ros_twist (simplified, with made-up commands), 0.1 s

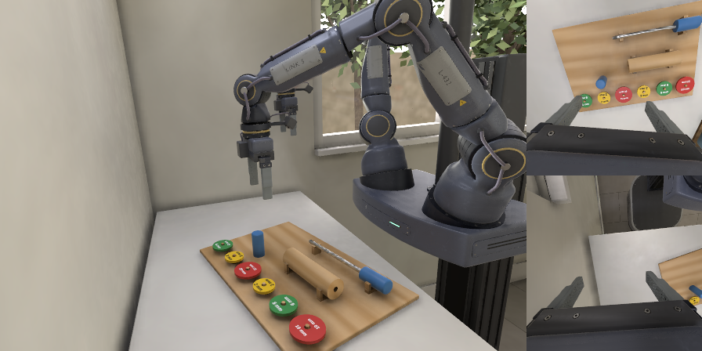R 293 -417 281, -1 0 -100, 1 100 0, 109. L 510 -1 213, 0 0 -100, -2 100 0, 110. Base. Camera 669 693 438, -23 -94 -27, -97 25 -7

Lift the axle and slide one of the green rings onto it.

right_twist: {linear: {x: 0.067, y: 0.173, z: -0.012}, angular: {x: 0.00, y: 0.20, z: -0.27}}
right_gripper: {position: 0.075}
left_twist: {linear: {x: -0.067, y: 0.067, z: -0.014}, angular: {x: -0.04, y: -0.01, z: 0.47}}
left_gripper: {position: 0.070}
cmd_vel: {linear: {x: 0.000, y: 0.000}, angular: {z: 0.00}}
